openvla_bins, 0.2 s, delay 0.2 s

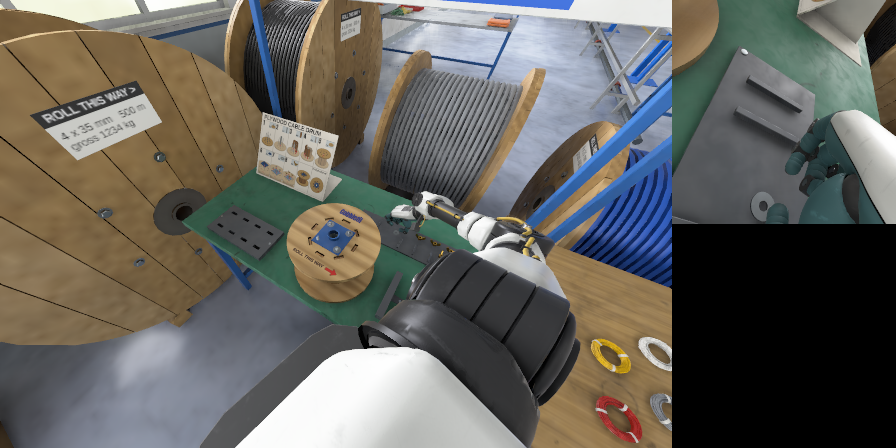R 248 18 927, -1 61 79, -75 -53 40, 15, tips 17 26 107, 17 68 108, 6 43 74, -10 40 66, -21 39 59. Base. Head -41 51. Camera 1546, 0 -63 -78

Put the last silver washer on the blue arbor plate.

128 128 128 128 128 128 40 128 128 128 128 128 128 128 128 128 128 128 128 128 128 128 128 128 128 128 128
